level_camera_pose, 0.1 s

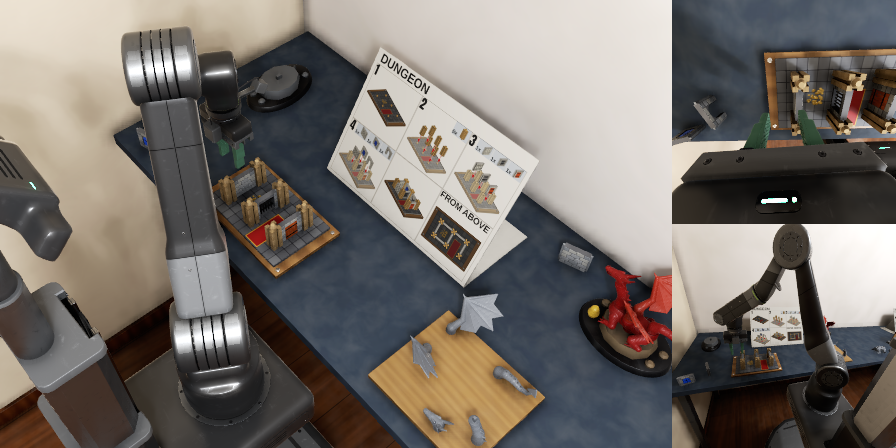R -228 1163 1095, 0 100 0, 70 0 -72, 40. Base. Camera 1271, -1 79 62, 100 1 0
R443791524500600500570500428040 B500500500

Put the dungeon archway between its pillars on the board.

R432788534500600500576500435040
